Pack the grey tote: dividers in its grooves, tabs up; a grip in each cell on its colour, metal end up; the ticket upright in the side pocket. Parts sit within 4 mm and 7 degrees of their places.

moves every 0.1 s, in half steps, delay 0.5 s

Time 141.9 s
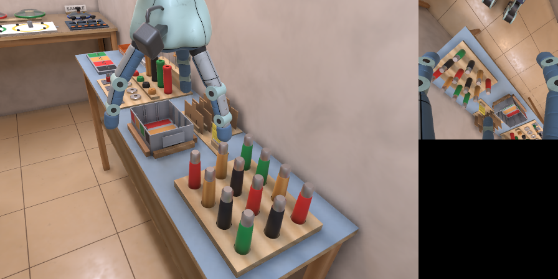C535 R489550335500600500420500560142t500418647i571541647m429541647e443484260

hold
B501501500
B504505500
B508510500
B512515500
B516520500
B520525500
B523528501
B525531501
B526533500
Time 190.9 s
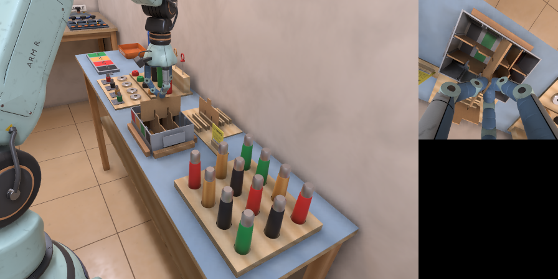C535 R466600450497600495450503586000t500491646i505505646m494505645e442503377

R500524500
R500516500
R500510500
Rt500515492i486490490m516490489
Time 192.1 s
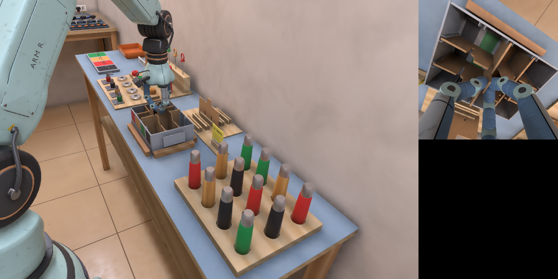C535 R465613449501600497450503586002t500490647i506505647m493506646e442505380

hold
hold
R500486500500504500500
R503474503500508500500t500497500i505503500m496502500
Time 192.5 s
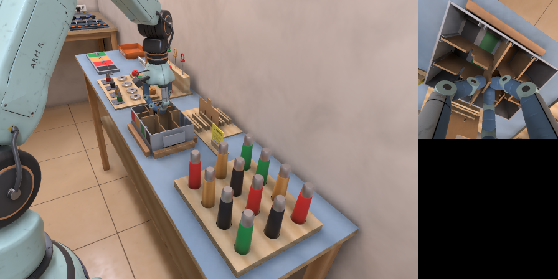C535 R465613449501600497450503586007t500487646i509506646m491506645e442505380

R513476508500520500500t500496500i505502500m495502500
R526484514500532500500t500496501m495502501
R534490518501538502500i503501500
R536494519500538500500
R535496519502538499500m499500501
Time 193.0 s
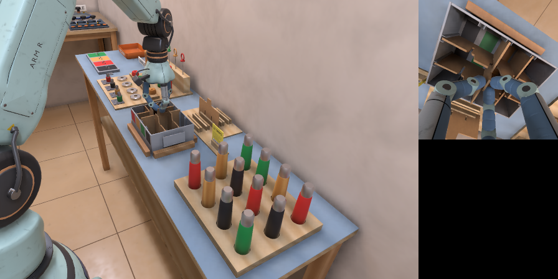C535 R465611449501600497451503587007t500487646i509507646m491506645e442504379

R535498519502538499500i501500501
R535498519502538499500
R535498519500538500500
R535498519500540500500
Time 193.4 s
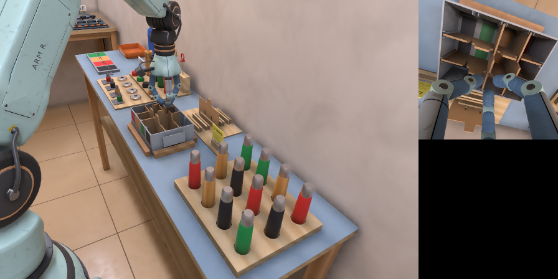C535 R471608453500600497473503596017t500483647i514509646m486508646e444506380

R536500519502538499500
R535500519502538499500
R534500518502538499500
R534502518499538498500
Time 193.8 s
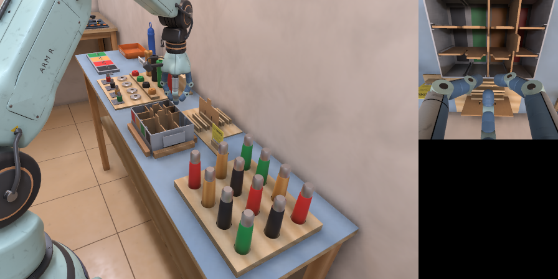C535 R478607457500600498501502600019t500482647i515509647m485509647e447509383

R535500519499538498500
R535500519502538499500
R534500518502538499500
R534500518502538499500
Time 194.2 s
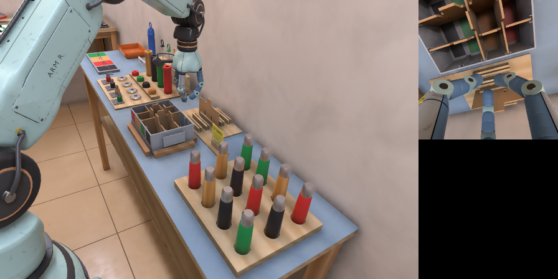C535 R485607461499600499530502595019t500482647i515509647m485509647e451514387

R535502519502538499500
R535504519499538498500
R534504518499538498500
R529508515502532499500
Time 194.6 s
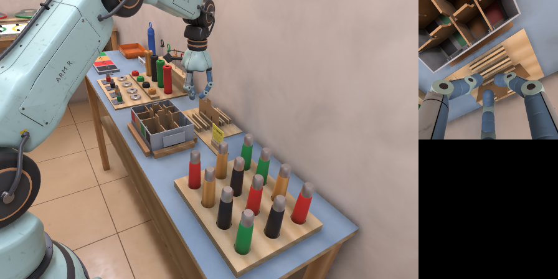C535 R493607465499600499556501583019t500482647i515509647m485509647e455520390

R521510512502524499500
R511508507
R503502503500504500500
hold
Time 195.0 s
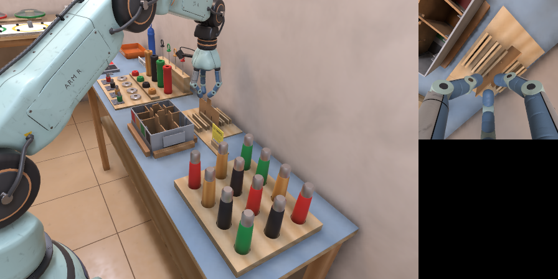C535 R500608469500600499577501563019t500482647i515509647m485509647e459527394

hold
R500518500
R500536500t500506500i495497500m505497500
R500536500
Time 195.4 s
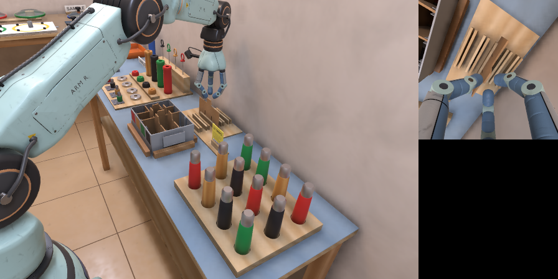C535 R504609472500600500586500551019t500482647i515509647m485509647e461533396

R500524500t500506500i495497500m505497500
Rt500506499i495497499m505497499
R500504500t500506500i495497500m505497500
Rt500500499i495497500m501499500
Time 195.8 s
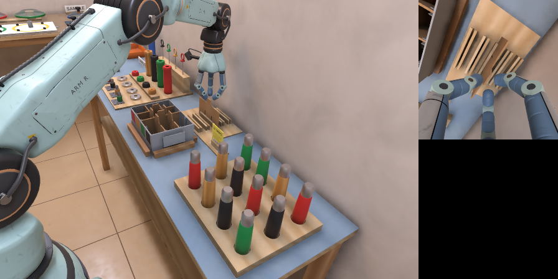C535 R504612471500600500586500551019t500483647i515509647m485508647e462534397

Ri495496499
Rt500507497i494495496m507495496
Rt500515494i486491490m516490490
Rt500521489i479487483m523486483
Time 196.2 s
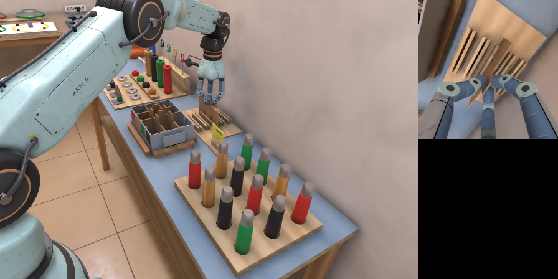C535 R504616471500600500586500551006t500489647i510506647m491506647e462535397

Rt500521488i477485481m523485482
R500498500
R500484500t500520488
R500470500499502498500
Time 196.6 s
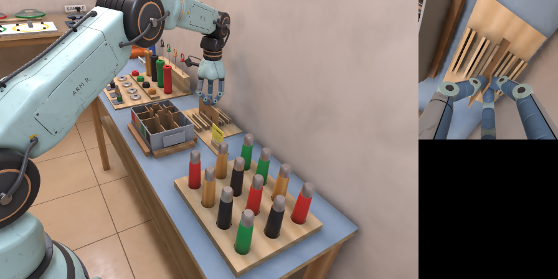C535 R504616472500600500586500551002t500490647i506505647m493505647e462535397

R497460499500512500500
R494456496500524500500
R490456491502532499500
R484460485502536499500
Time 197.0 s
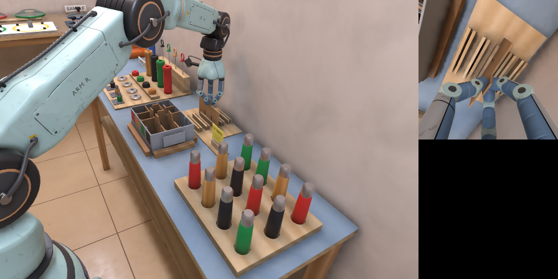C535 R504616471500600500586500551000t500492647i505505646m494505646e462535397

R480464480501538502500
R477470476501536502500
R473474473500536500500
R471478472500536500500
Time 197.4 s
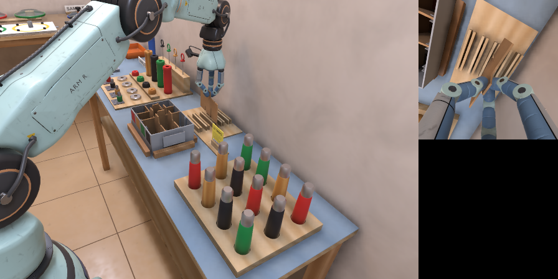C535 R503607471500600500591500540000t500492647i505505646m494505646e461532396

R468482471502536499500
R468486469503536501500t500521487i479485482
R468486469501536502500
R470488468500536500500
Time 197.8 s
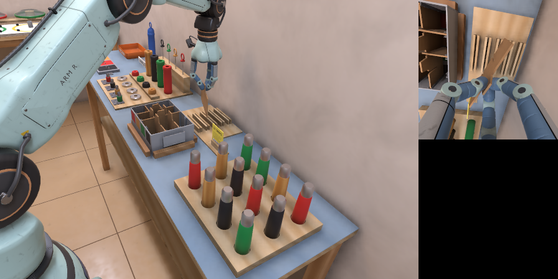C535 R499600466500600501599500514000t500492647i505505646m494505646e458523391

R468490471500536500500
R468490469500538500500
R468492469502538499500
R467492467502536499500
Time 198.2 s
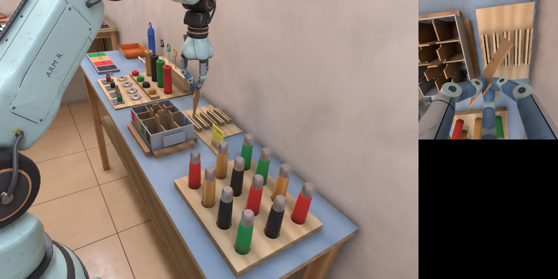C535 R492596460501600503599500487000t500492647i505505646m494505646e453513384

R468492469500536500500
R468494469500536500500
R466496470500536500500
R467498467500536500500
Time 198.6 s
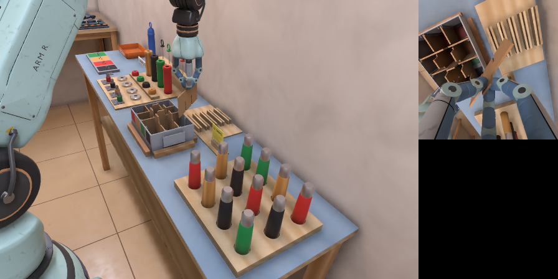C535 R485594453502600503592500460000t500492647i505505646m494505646e448505377

R468502469500536500500
R468506471500536500500
R475514477499530498500
R486518486499522498500
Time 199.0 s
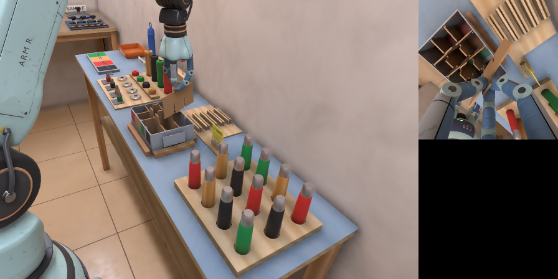C535 R478592446503600504577500436000t500492647i505505646m494505646e444499370

R494514494500512500500
hold
hold
R500500500500500500500
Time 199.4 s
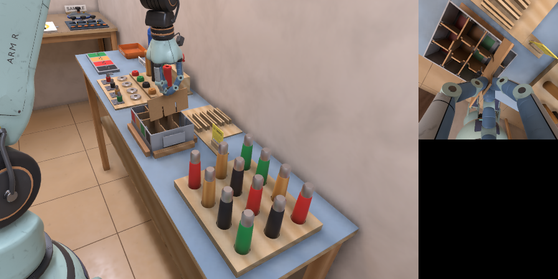C535 R472593440505600503558500418000t500492647i505505646m494505646e440495364

hold
hold
R500504500503500503500
R500510500504500505500
R500512500503500503500
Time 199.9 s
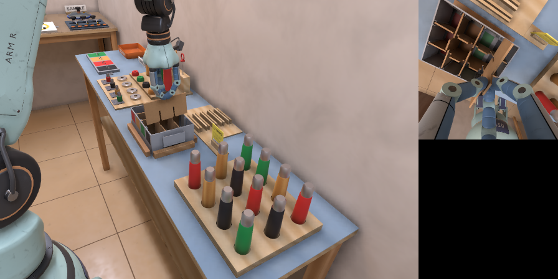C535 R471595438505600503551500414000t500492647i505505646m494505646e439494363

R500514500
R497512499
R497510499
R499514498499500503500
R503516501
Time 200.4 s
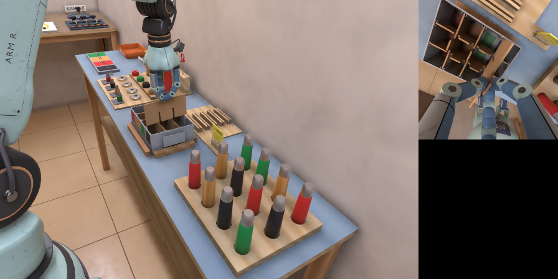C535 R470597438503600505551502414000t500492647i505505646m494505646e439494363

R503512501
hold
hold
hold
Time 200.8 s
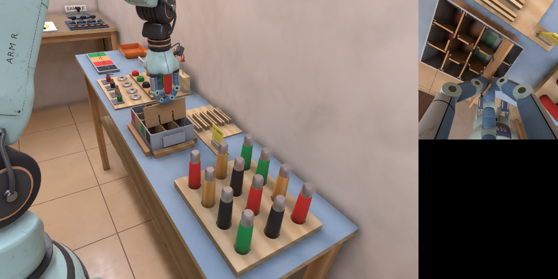C535 R470599438503600505551503414000t500492647i505505646m494505646e440494364

R503512503497500503500
R506524504496500506500
R505534502498500505500
R503536501499500504500
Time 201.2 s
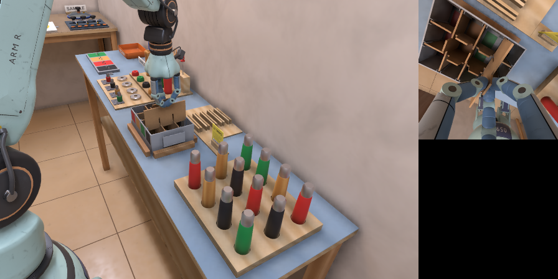C535 R470602438502600504551503414000t500492647i505505646m494505646e440495365

R502540499
R502542499
R500536500
R500524500
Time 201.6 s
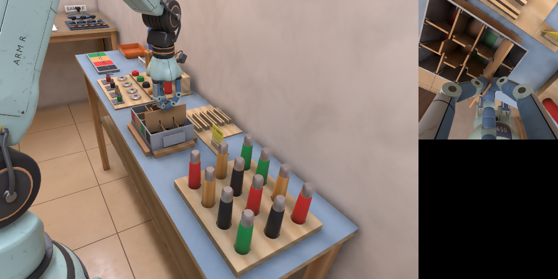C535 R471605439499600502551502414000t500492647i505505646m494505646e442497368

R500516500
R500508500t500520488i479486482m522486482
R500502500t500514492i485490488m516489488
Rt500503497i497497496m504496496
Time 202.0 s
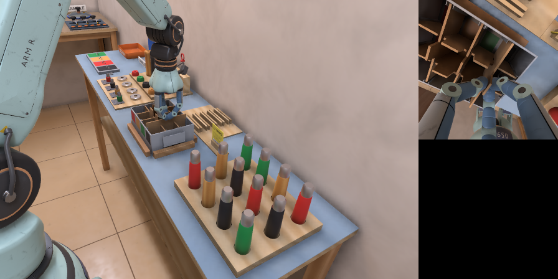C535 R471614439498600502551503414000t500492647i505505646m494505646e444500372

Rt500496500i506502500m495502500
Rt500495500i506502501m493502501
Rt500495500m493502501
Rt500497500i503501501
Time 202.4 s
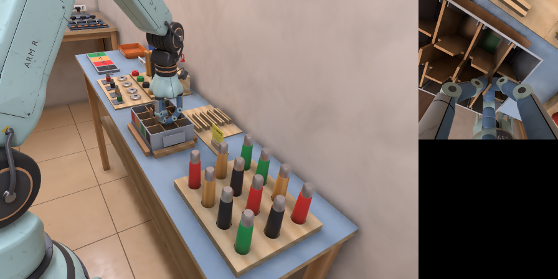C535 R471617439498600502551503414000t500492647i505505646m494505646e445501373

Rt500499500m499500500
Rt500501500
Rm501500500
hold
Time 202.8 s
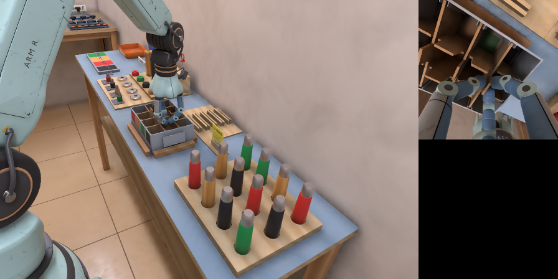C535 R471617439498600502551503414009t500487647i510506646m490506646e445501373

hold
R500486500500498500500
R501472497500492500500t500494500i505503500m495503500
R507464483498480501500t500490500i508504500m492505500
R514462467498470501500
R520468455499466498500
R520476450499464498500t500499500m498501500
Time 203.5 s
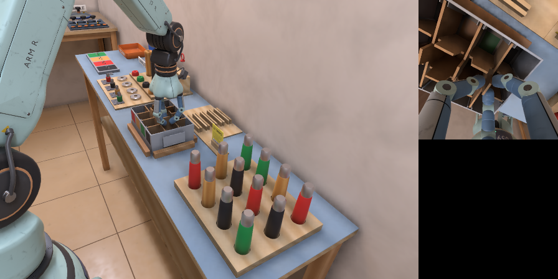C535 R471617439498600502551503414012t500486647i512507647m488507647e445501373

R522482448498464501500i501501500
R522484448498464501500
R523486447499464498500
R523490445499464498500
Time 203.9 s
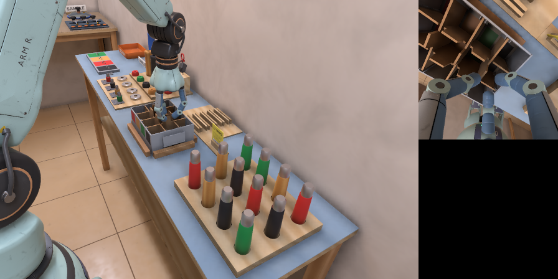C535 R473610435498600501562503422027t500478647i518510647m482511647e444498369

R523492445500464500500
R522492448500464500500
R523492447497464499500
R523492447497464499500
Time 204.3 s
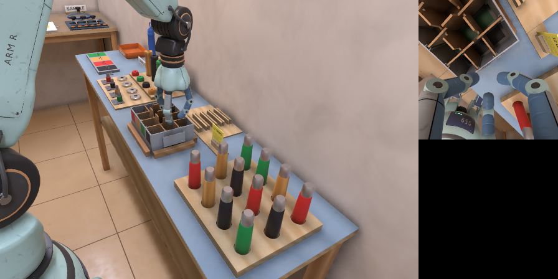C535 R478605424498600501581502441030t500476647i520512647m480512647e442494361

R523492447499466498500
R523492445499466498500
R523494445499464498500
R523494447500464500500
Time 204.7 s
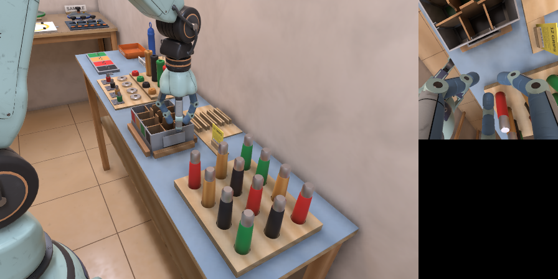C535 R483603412498600501594502465031t500477647i520512647m480512647e441491354

R523496447500464500500
R522498448499466498500
R517502458499472498500
R513504470497478499500
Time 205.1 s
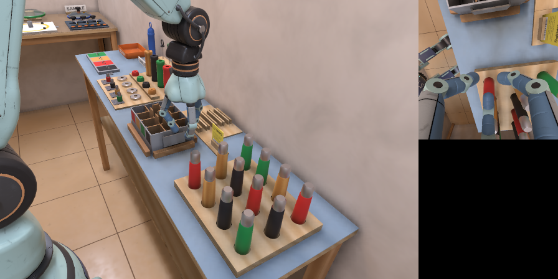C535 R488601401499600500600501491031t500477647i520512647m480512647e439489349

R507504485
hold
R500500500500500500500
hold
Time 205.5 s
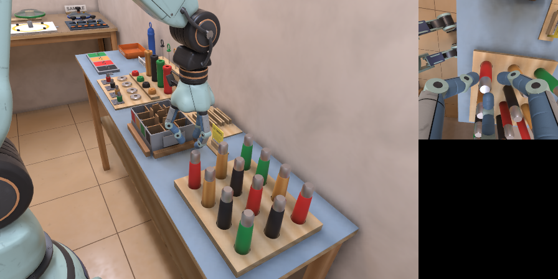C535 R494600389500600500598500517031t500477647i520512647m480512647e437487345

hold
R500520500
R500538500t500505500i495497500m504497500
R500538500
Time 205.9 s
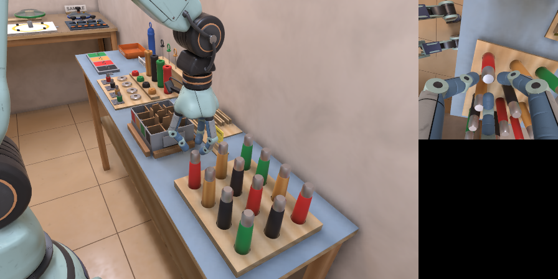C535 R495601385500600500596500527031t500477647i520512647m480512647e437487344

R500528500t500505500i495497500m505497500
R498514501t500505500i495497500m505497500
Rt500504498i494496497m506497497
Rt500511494i485491491m514492491
Rt500517490i477487484m522487485
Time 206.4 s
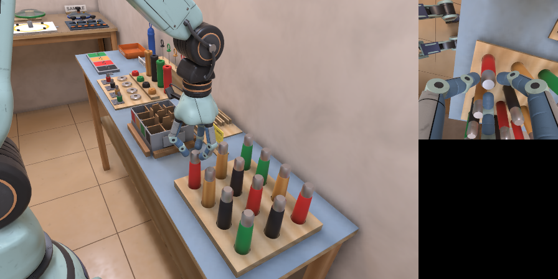C535 R495606385500600500596500527026t500479647i518511647m481511647e439488346

Rt500518491m522488486
Rt500517491i477487485m522488486
R500496500t500517491
R502484499
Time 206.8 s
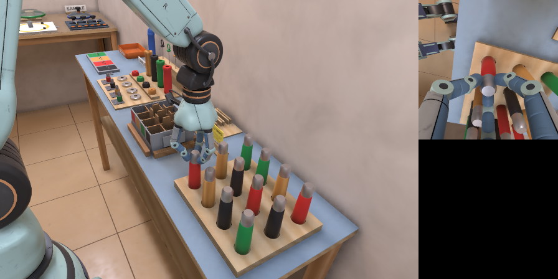C535 R495608385500600500596500527020t500482647i516509647m484509647e441489347

R499468504
R489458534
R477454568
R472458587
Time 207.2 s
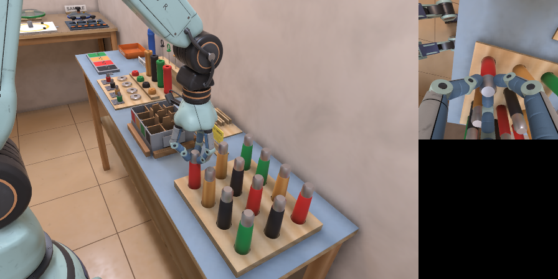C535 R495609385500600500596500527018t500483646i514509646m485508646e441489347

R470464594
R469466598
R469468598
R469470598
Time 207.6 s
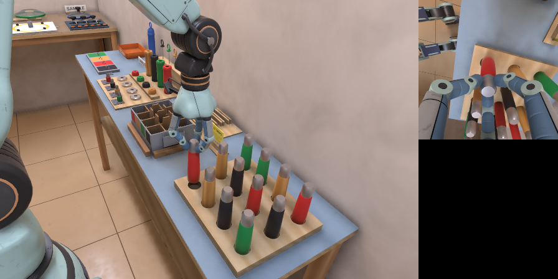C535 R494601390500600500596500527018t500483646i514509646m485508646e438488346

R469470598
R469470598
R467470599
R469472596
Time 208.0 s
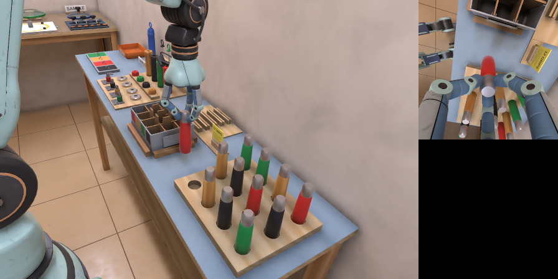C535 R487593410501600499596500527018t500483646i514509646m485508646e438489350

R469474598
R468476601
R467480599
R469492596
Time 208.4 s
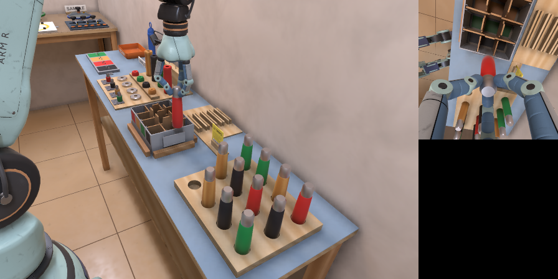C535 R479587431501600499596500527018t500483646i514509646m485508646e440492359

R470504589
R481518560i478486485m523489486
R490526531
R497516510
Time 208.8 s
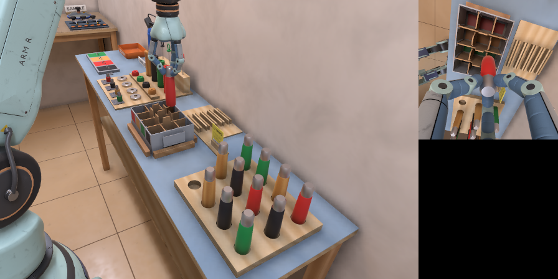C535 R472581453500600499596500527018t500483646i514509646m485508646e442499371

hold
hold
hold
hold
